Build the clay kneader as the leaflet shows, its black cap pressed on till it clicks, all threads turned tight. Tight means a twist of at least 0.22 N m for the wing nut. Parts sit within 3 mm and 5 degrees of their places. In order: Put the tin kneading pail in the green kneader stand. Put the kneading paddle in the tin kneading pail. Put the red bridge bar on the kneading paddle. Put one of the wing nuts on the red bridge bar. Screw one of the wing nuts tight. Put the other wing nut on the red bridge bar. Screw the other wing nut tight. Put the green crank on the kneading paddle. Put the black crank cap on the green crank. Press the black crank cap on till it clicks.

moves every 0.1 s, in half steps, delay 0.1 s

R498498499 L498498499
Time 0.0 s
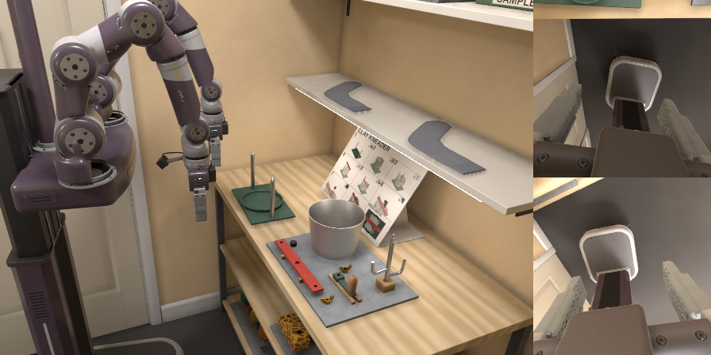C527 R458657513500600500520500402094e433535503 L459655587500600500519500402094e427535585

B501500497
B504498489
B509496479
R501500498 B513494469
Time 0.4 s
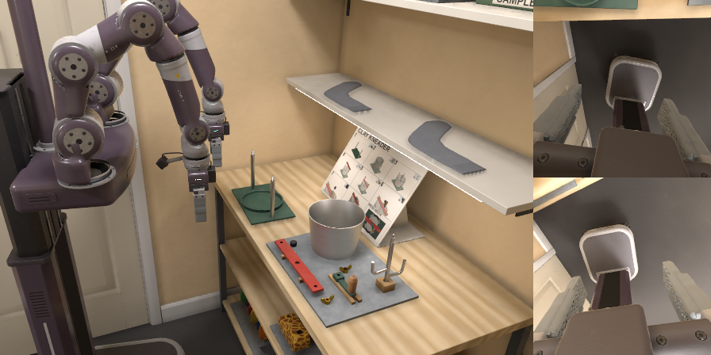C527 R459657509501600500516500401094e434535500 L462655584500600500516500401094e431535583

B517493459
B521491450
B524489443
B526488437
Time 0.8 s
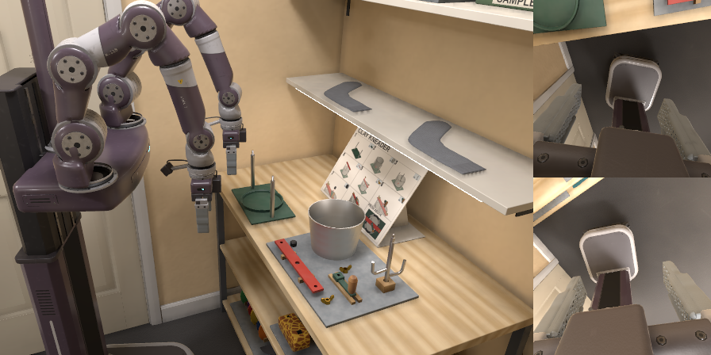C527 R464657494500600500502500400094e438535489 L479655567500600500501500400094e448535571

B528487431
B529486426
B531485423
B531485423
